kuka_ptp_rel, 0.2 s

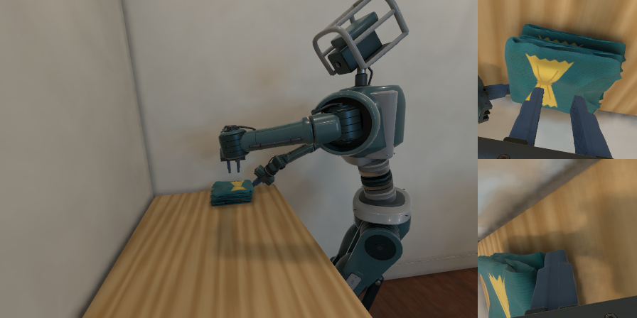R joints 49 44 -80 93 12 -44 -38, 579 -196 33, 75 10 -66, -58 -39 -72, 0. L joints 82 24 -86 83 81 -65 2, 558 15 186, 23 -35 -91, 84 54 1, 30. Torso joints 445. Base. Camera -65 970 510, 51 -83 -23, -86 -51 -7

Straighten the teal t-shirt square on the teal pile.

R: PTP_REL {A1 0.08, A2 -0.36, A3 0.01, A4 -0.23, A5 0.03, A6 -0.15, A7 -0.05}
R: GRIP(0.1)
